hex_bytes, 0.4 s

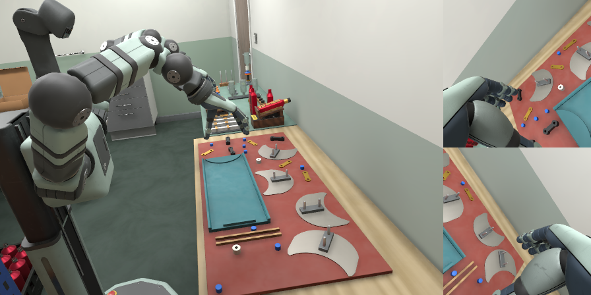R -19 284 688, 0 100 0, 97 0 23, 81, tips 13 -10 103, 18 89 104, 3 90 105, -11 90 102. L -107 285 1120, 0 100 0, -97 0 -23, 81, tips 13 10 103, 18 -89 104, 3 -89 105, -11 -90 102. Base. Camera 1434, -4 43 90, 99 10 0

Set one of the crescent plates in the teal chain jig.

80A7FB8038008008000008008008008008008008008008008008008007F6800801800800800000800800800800800800800800800800800800C399D787D
